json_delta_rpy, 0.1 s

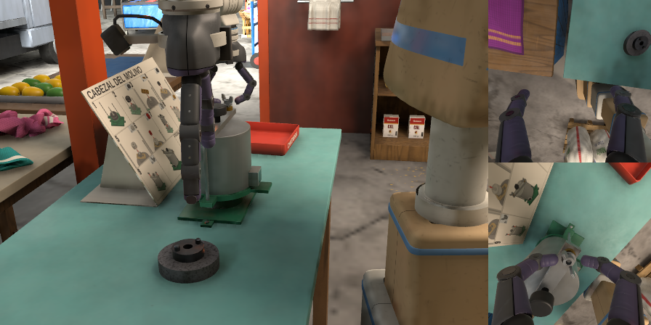R 413 -351 203, 0 0 -100, -95 -30 0, 32, tips 0 -25 130, 0 24 131. L 392 338 329, 0 0 -100, 0 -100 0, 126, tips 0 75 146, 0 -74 147. Base. Camera 323 855 522, 4 -93 -36, -100 -4 -3

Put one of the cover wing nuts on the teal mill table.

{"right": {"grip": 0.20, "thumb": {"thumb_x": 0.0, "thumb_y": 5.0, "thumb_z": 0.0}, "index": {"index_x": 0.0, "index_y": -4.7, "index_z": -0.1}}}
